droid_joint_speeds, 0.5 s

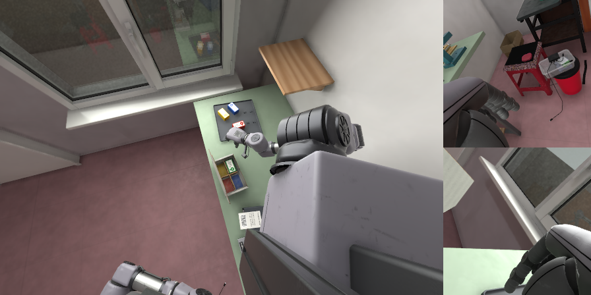R joints -53 27 107 -55 -26 88, 223 -411 125, 20 -17 -97, 93 -28 24, 40, tips 25 -8 124, 21 54 125, 5 40 64, -11 40 66, -27 37 59. L joints 15 5 65 -12 -109 155, 383 390 70, 8 4 -100, 92 -39 6, 96, tips 15 12 123, 26 -105 124, 5 -106 125, -16 -106 122, -40 -102 103. Torso joints 596. Base. Head -74 69. Camera 175 -54 924, 10 -35 -93, -96 -27 0

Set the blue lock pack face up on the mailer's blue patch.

[0.29, 0.04, -0.15, 0.38, -0.78, 0.57, 0.58, 0.000, 0.000, 0.000, 0.000, 0.000, 0.000, 0.000, 0.000, 0.000, 0.000, 0.000, 0.000, 0.000, 0.000, 0.000, 0.00, 0.00, 0.00, 0.00, 0.00, 0.00, 0.00, 0.000, 0.000, 0.000, 0.000, 0.000, 0.000, 0.000, 0.000, 0.000, 0.000, 0.000, 0.000, 0.000, 0.000, 0.000, 0.000, 0.000, 0.000, 0.000, 0.00, 0.00]
